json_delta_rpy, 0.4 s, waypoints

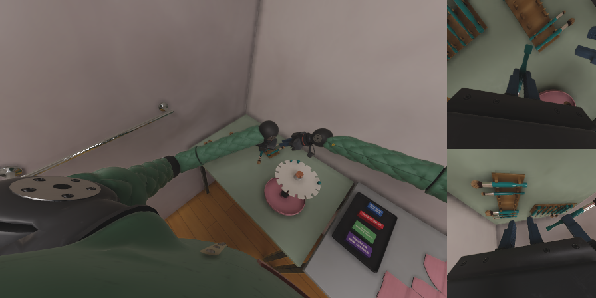R 811 -71 912, 23 68 -70, -95 31 0, 24. L 723 30 906, 29 0 -96, 3 -100 0, 12. Base. Camera 137 26 1565, 59 25 -77, 38 -92 -1

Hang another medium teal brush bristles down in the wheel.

{"right": {"position": {"x": 14.7, "y": 121.4, "z": -17.7}, "rotation": {"roll": -14.7, "pitch": 4.8, "yaw": -8.4}}, "left": {"position": {"x": -78.2, "y": -11.6, "z": 17.0}, "rotation": {"roll": 0.4, "pitch": -23.6, "yaw": -22.9}, "grip": 0.08}, "base": {"forward": 0.0, "left": -0.1, "turn_left": 0.0}}
